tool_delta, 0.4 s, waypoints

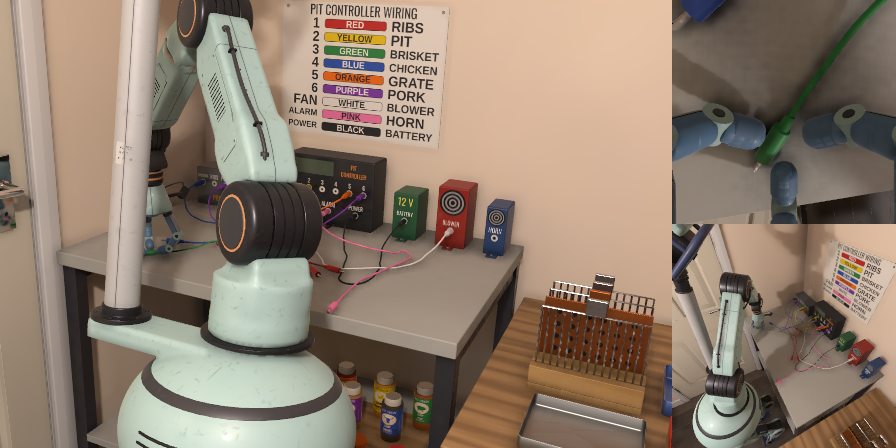R -367 521 1412, 0 100 -1, 36 -1 -93, 27, tips 0 -21 133, 19 10 133, -19 11 133. Base. Camera 529, 1 30 95, 100 -4 0

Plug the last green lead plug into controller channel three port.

R500500510500500500501t500499501i500501500m500500500 B500500500
